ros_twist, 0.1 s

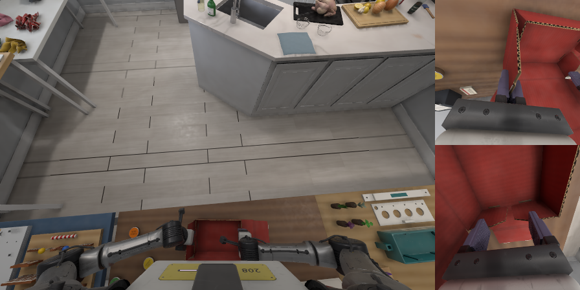R 39 -121 86, 0 1 -100, 100 -2 0, 74. L 55 135 131, -28 -19 -94, -1 -98 20, 2. Base. Head 0 69. Camera 216 0 923, 36 0 -93, 0 -100 0

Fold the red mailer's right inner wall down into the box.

right_twist: {linear: {x: 0.000, y: 0.000, z: 0.000}, angular: {x: 0.00, y: 0.00, z: 0.00}}
right_gripper: {position: 0.074}
left_twist: {linear: {x: 0.000, y: 0.082, z: -0.021}, angular: {x: -0.27, y: 0.00, z: -0.09}}
left_gripper: {position: 0.000}
cmd_vel: {linear: {x: 0.000, y: 0.000}, angular: {z: 0.00}}
head: {pan: 0.00, tilt: 0.00}
